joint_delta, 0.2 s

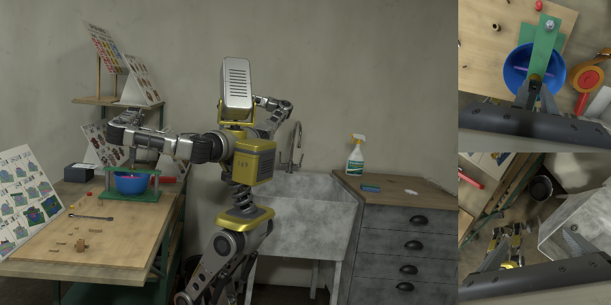R joints 3 115 22 116 -57 99 -147, 308 -349 298, 0 0 -100, 0 -100 0, 110. L joints 98 38 -87 94 -83 97 93, 469 164 184, 0 0 -100, 60 -80 0, 23. Torso joints 414. Base. Camera -757 1244 580, 54 -82 -20, -82 -56 9

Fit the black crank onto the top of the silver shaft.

L491502496504492491501477 B500500500
